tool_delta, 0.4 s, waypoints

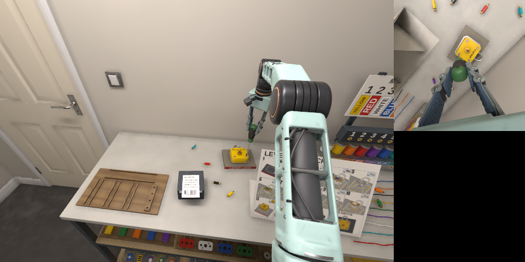R 265 519 654, 0 100 0, -74 -1 67, 31. Base. Camera 774, 0 63 77, 100 0 0

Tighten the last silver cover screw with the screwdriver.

R500499508500500555469 B500500500
